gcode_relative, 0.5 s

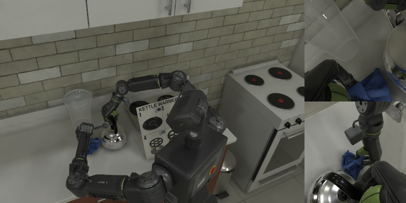R 551 -42 146, -6 -17 -98, 36 91 -18, 0, tips 16 34 123, 21 45 123, 4 45 122, -12 47 122, -28 51 110. L 617 89 44, 0 0 -100, -91 41 0, 4, tips 14 -35 125, 23 -52 126, 4 -55 126, -13 -47 121, -28 -48 109. Base. Camera -308 676 1206, 49 -60 -63, -75 -66 5

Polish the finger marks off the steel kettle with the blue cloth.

T1 G91 G1 X-0.5 Y0.1 Z0.3 A0.0 B0.0 C0.0 S0.2
T2 G91 G1 X-0.1 Y-0.7 Z42.6 A0.0 B0.0 C0.0 S0.0
